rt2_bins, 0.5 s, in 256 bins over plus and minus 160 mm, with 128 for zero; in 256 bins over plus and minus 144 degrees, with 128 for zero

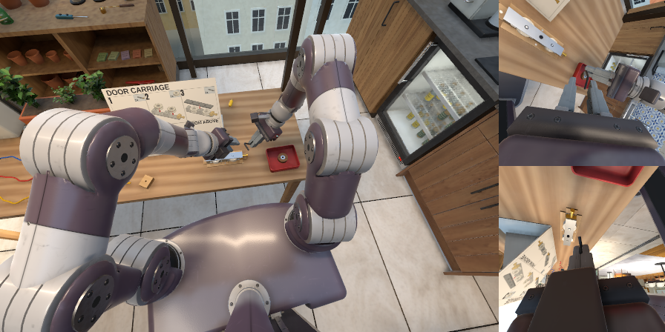R 424 -145 145, -3 55 -84, -96 -25 -13, 4. L 387 -57 223, 33 -55 -77, 20 -76 62, 24. Camera 2 -17 832, 43 -11 -90, -26 -97 0

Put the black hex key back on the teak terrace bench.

0 173 77 100 113 121 142 255 141 196 119 143 128 139 189
